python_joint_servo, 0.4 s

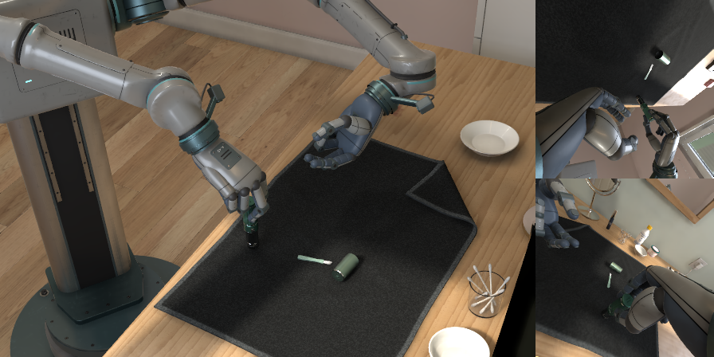R joints 125 -10 49 67 -45 -42 50, 601 186 98, -3 7 -100, 88 47 0, 15, tips 15 34 122, 24 64 123, 6 63 123, -8 29 64, -17 30 57. L joints 119 63 37 63 31 -105 111, 561 334 138, 13 -97 19, 4 20 98, 34, tips 15 -23 122, 24 -72 123, 6 -72 123, -8 -31 79, -18 -32 71. Torso joints 635. Camera 1524 -170 961, -71 30 -63, 43 90 -5
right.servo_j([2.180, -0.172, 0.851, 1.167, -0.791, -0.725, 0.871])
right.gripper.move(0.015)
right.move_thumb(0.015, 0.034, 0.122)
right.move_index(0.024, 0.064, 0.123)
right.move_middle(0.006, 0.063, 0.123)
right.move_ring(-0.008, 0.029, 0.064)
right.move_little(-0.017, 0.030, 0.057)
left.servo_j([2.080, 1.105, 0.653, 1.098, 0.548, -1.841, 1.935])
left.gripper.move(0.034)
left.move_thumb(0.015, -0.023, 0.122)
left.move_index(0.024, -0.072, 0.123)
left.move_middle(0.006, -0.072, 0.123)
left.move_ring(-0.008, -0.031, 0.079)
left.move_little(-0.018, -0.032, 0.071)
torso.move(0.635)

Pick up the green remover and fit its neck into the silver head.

right.servo_j([2.184, -0.169, 0.856, 1.165, -0.784, -0.733, 0.868])
right.gripper.move(0.001)
right.move_thumb(0.016, 0.047, 0.117)
right.move_index(0.023, 0.058, 0.122)
right.move_middle(0.006, 0.054, 0.119)
right.move_ring(-0.009, 0.029, 0.064)
right.move_little(-0.017, 0.031, 0.058)
left.move_middle(0.006, -0.072, 0.122)
left.move_ring(-0.008, -0.031, 0.078)
left.move_little(-0.018, -0.033, 0.071)
